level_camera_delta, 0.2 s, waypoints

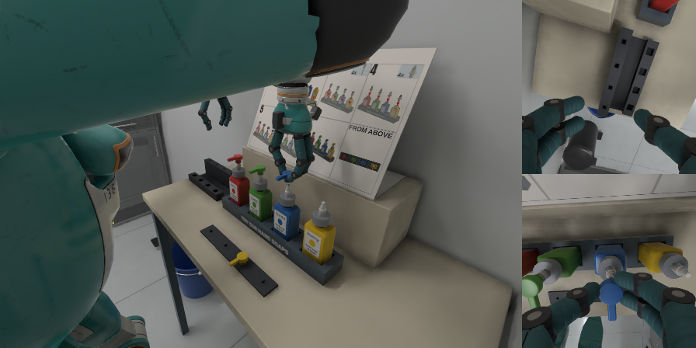R 60 227 474, 0 100 -1, 65 0 -76, 15, tips 0 -17 146, 12 13 146, -12 18 147. L -151 207 807, 1 100 0, -59 0 -81, 50, tips 0 34 145, 12 -33 146, -12 -33 147. Base. Camera 427, 0 44 90, 100 0 0

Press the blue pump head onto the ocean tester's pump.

R500503500500500500485t500524488i500483492m500479491 L500500500500500500501t500501500i500500500m500499500 B500500500
